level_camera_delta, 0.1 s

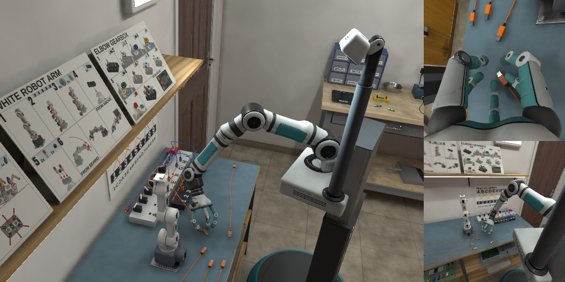R 31 1238 1228, 28 73 -62, -30 68 67, 46, tips 0 -31 147, 29 -9 146, 18 25 146, -18 25 147, -29 -10 146. Base. Camera 1289, 3 53 85, 100 -5 0

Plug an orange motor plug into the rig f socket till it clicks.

R500502503500495500501t500500500i500500500m500500500r500500500l500500500
